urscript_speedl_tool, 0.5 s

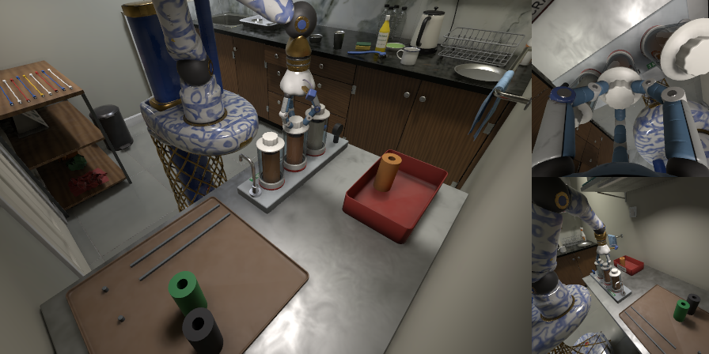R 72 381 666, 0 100 0, -97 0 24, 39, tips 0 -27 145, 23 12 145, -26 14 146. Base. Camera 582, -3 67 74, 100 4 0

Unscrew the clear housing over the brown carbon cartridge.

speedl(in_tool([-0.001, 0.000, 0.003, 0.00, 0.01, 1.77]), a=5)
rq_move(159)
set_thumb([0.000, -0.014, 0.004])
set_index([0.013, 0.010, 0.003])
set_middle([-0.009, 0.006, 0.003])
set_base([0.000, 0.000, 0.000])
